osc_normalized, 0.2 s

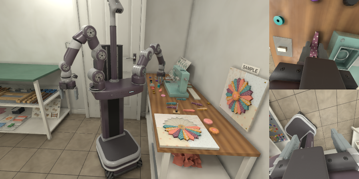R 91 -392 128, 1 0 -100, -56 -83 0, 94. L -143 601 31, 0 0 -100, 50 86 0, 24. Base. Camera 1099 -420 576, -81 44 -38, 47 88 3

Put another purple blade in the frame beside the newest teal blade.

[0.000, 0.000, 0.000, 0.000, 0.000, 0.000, -1.00, 0.052, -0.029, 0.202, -0.012, -0.004, -0.042, 0.61, 0.000, 0.000, 0.000]
